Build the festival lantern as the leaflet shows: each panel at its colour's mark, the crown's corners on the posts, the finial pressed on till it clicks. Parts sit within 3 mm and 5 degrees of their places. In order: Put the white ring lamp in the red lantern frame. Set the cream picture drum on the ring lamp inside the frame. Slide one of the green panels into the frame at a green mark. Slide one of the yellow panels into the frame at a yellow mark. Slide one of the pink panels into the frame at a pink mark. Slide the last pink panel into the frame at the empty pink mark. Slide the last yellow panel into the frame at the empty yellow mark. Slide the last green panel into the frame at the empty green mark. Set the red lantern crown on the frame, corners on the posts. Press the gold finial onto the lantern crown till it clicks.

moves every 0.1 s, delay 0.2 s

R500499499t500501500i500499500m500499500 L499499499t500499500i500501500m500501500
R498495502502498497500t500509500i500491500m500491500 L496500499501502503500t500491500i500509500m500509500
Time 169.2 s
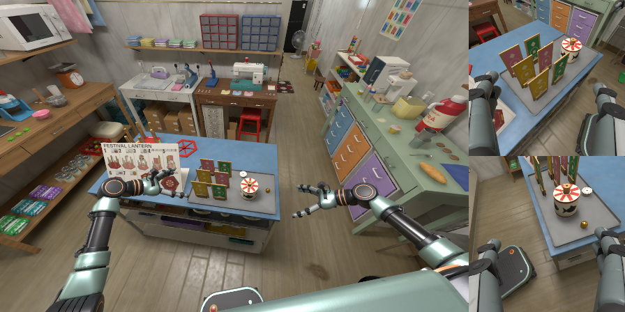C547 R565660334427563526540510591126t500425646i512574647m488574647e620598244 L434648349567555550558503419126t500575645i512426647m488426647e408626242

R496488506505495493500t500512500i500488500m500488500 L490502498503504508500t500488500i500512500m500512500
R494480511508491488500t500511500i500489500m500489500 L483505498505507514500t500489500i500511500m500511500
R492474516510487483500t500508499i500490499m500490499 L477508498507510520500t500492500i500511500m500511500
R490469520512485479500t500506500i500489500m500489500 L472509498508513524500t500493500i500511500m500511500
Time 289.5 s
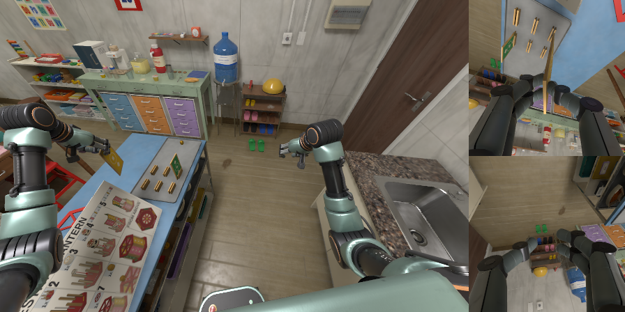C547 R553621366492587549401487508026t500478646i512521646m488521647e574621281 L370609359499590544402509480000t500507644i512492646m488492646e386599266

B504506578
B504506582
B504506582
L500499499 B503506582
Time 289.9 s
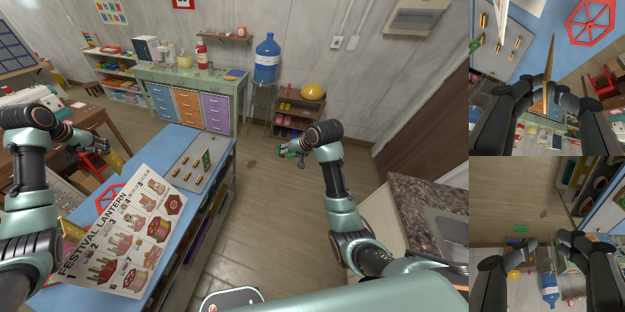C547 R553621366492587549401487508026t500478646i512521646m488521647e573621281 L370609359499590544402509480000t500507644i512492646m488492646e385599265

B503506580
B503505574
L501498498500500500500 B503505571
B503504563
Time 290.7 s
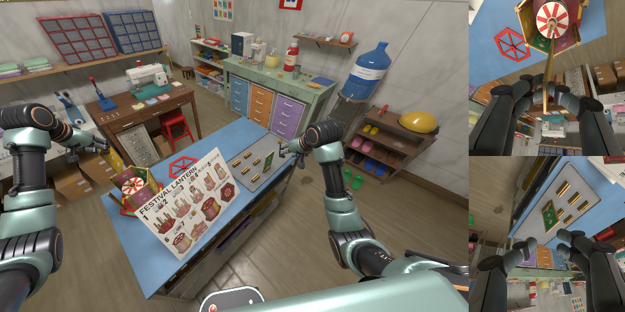C547 R553621366493587549401487508026t500478646i512521646m488521647e575621280 L370609359500590544402509480000t500507644i512492646m488492646e386599267

B500501516
L502498498
hold
hold
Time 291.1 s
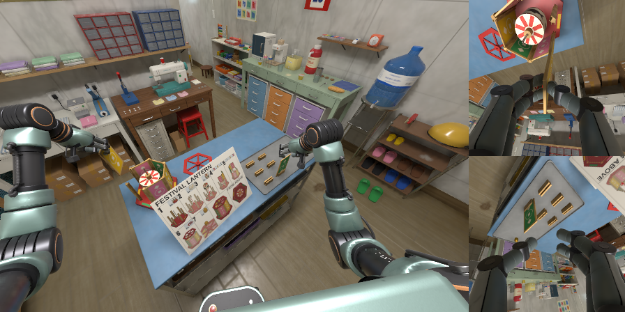C547 R553621366493587549401487508026t500478646i512521646m488521647e576621279 L370609359500590544402509480000t500507644i512492646m488492646e388599269

Lt500473483
hold
hold
hold
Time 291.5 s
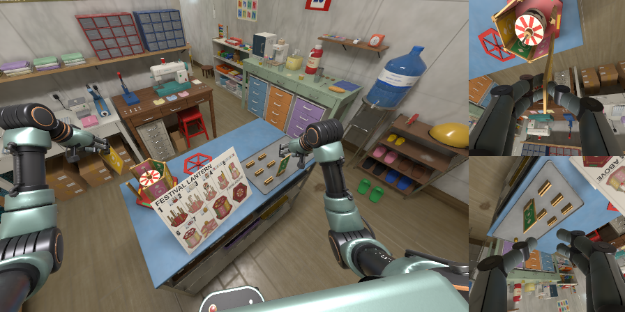C547 R553621366492587549401487508026t500478646i512521646m488521647e576621279 L370609359500590543402509480000t500507644i512492646m488492646e387599269

hold
hold
L502507499
L503515500500501499500
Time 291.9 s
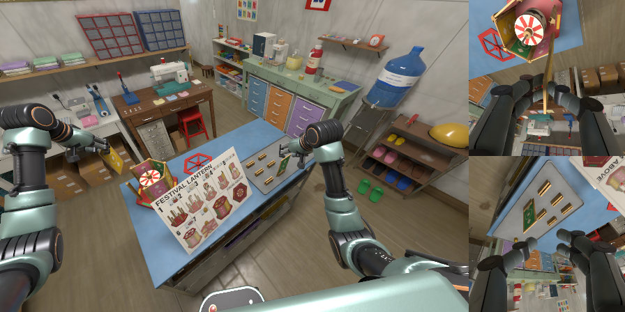C547 R553621366492587549401487508026t500478646i512521646m488521647e576621279 L370609359500590543402509480000t500507644i512492646m488492646e387599269

L504520500
L503519500
L502515499
L501511499
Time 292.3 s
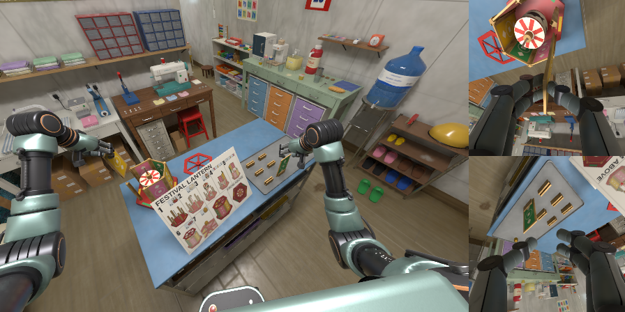C547 R553621366492587549401487508026t500478646i512521646m488521647e576621279 L371617360501590543402510481000t500507644i512492646m488492646e389602267

L501506499
Li500524486
hold
hold
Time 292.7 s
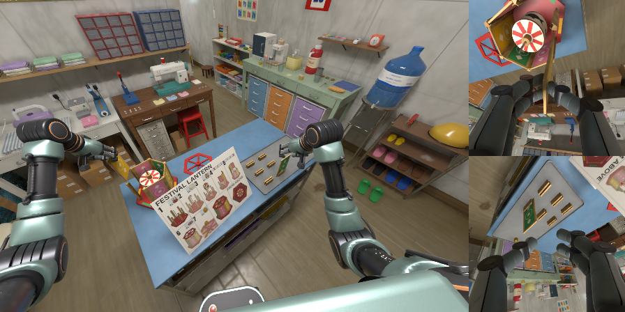C547 R553621366492587549401487508026t500478646i512521646m488521647e576621279 L371620360501590543402510481000t500507644i512492646m488492646e389603266

L500500498501501500500
L500502498
L500504498501500500500
L501504498
L501502497
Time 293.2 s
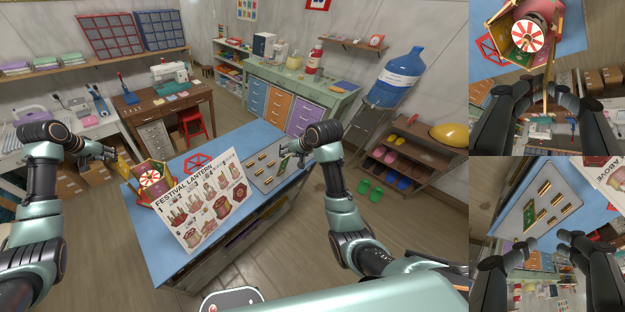C547 R553621366492587549401487508026t500478646i512521646m488521647e576621279 L371622360501590544402510482000t500507644i512492646m488492646e389604265

L501500496
L501500496
L501501498
L500503500
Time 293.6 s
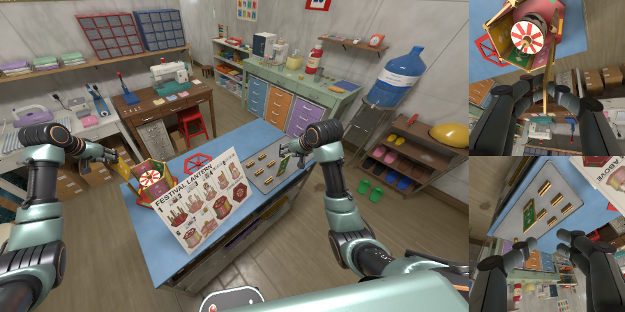C547 R553621366492587549401487508026t500478646i512521646m488521647e576621279 L371622359501590545402510482000t500507644i512492646m488492646e388605263

L500505501499500500500
L500506503497500499500
L499508504496500499500
L499510505496500499500
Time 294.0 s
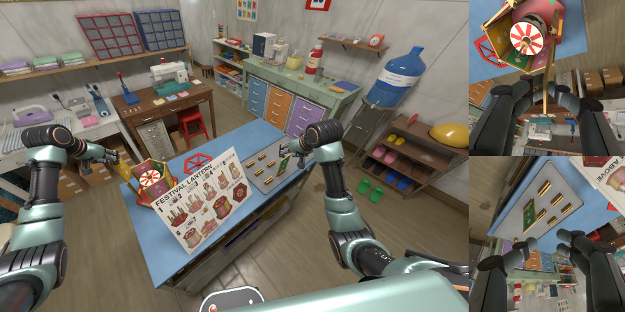C547 R553621366492587549401487508026t500478646i512521646m488521647e576621279 L371625360502590543402511482000t500507644i512492646m488492646e389604265

L500511505496500499500
L500506503497500500500
hold
hold
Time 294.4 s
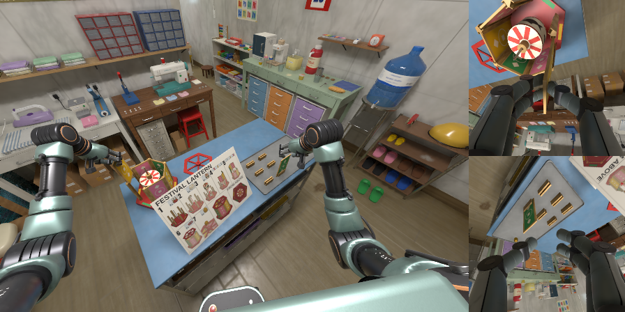C547 R553621366492587549401487508026t500478646i512521646m488521647e576621279 L371629362503593537402511481000t500507644i512492646m488492646e392603269

hold
hold
hold
L500508499
L500518499
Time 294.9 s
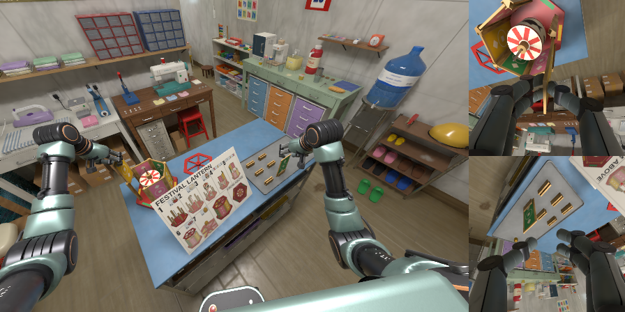C547 R553621366492587549401487508026t500478646i512521646m488521647e576621279 L371629362503593537402510481000t500507644i512492646m488492646e392603269

L501526498500499499500
L500530498
L500532499
L501533499
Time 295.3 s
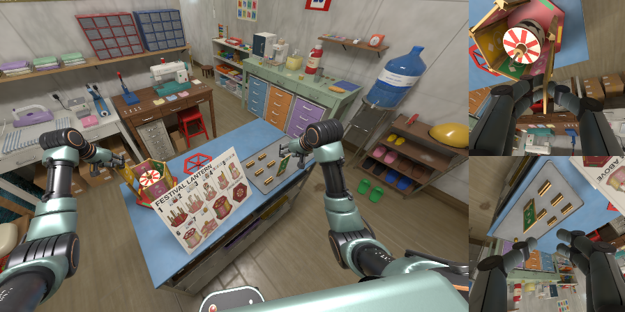C547 R553621366492587549401487508026t500478646i512521646m488521647e576621279 L371638362503593537403511480000t500507644i512492646m488492646e393606267

L501532499
L501530499
L501524499
L501516499
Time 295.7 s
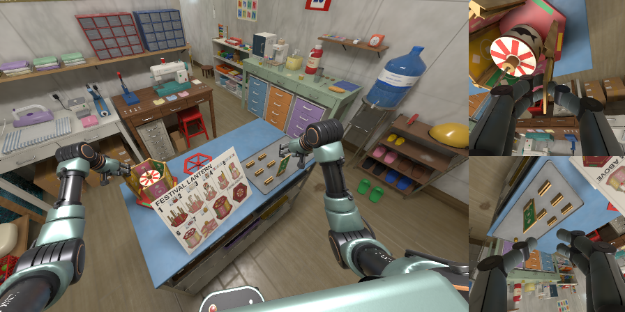C547 R553621366492587549401487508026t500478646i512521646m488521647e576621279 L371652362503593537403511480000t500507644i512492646m488492646e396609266

L500511499
L500509498t500479489i500519490m500519491
Lt500493497i500507497m500507497
Lt500501500i500499500m500499500
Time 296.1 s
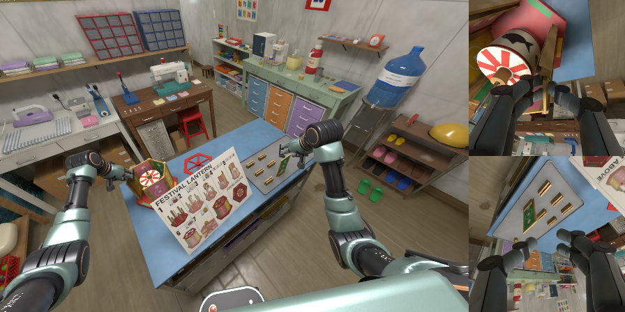C547 R553621366492587549401487508026t500478646i512521646m488521647e576621279 L371659362503593537403511480000t500507645i512492646m488492646e397610266

L500500499t500502500i500498500m500498500
L500500499t500503500i500497500m500497500
Lt500504500i500496500m500496500
Lt500507500i500493500m500494500
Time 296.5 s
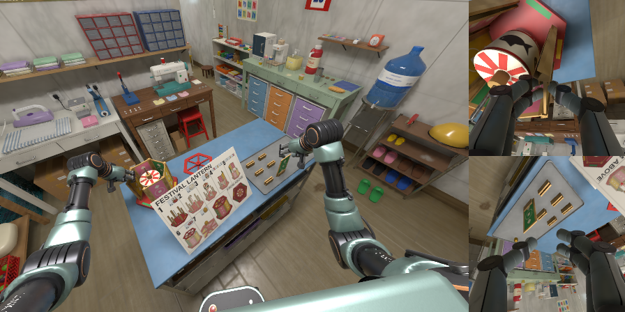C547 R553621366492587549401487508026t500478646i512521646m488521647e576621279 L370660362503593537403511480003t500510645i512490646m488490646e397610266

Li500495500
hold
Lt500502500
hold
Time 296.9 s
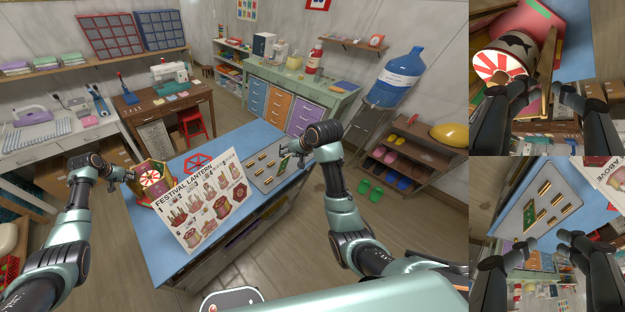C547 R553621366492587549401487508026t500478646i512521646m488521647e576621279 L371660362503593537403511480015t500516645i512484646m488485646e397610265

hold
R503502505499503501500 L501489499
R506506511499507501500 L501477499t500505500i500495500m500495500
R509510518498511502500 L502466497501500501500t500513500i500487500m500487500
R511513523497514503500 L505459493t500519500i500481500m500481500
